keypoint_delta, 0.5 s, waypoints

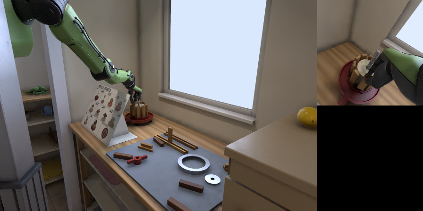R -167 371 1340, -12 98 13, 61 -3 79, 0, tips 15 37 124, 16 57 125, 7 45 63, -10 43 56. Camera 529, 0 28 96, 100 0 0

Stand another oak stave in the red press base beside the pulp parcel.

R500510503499500500499500500t502511496i502490496m500500500r500499501
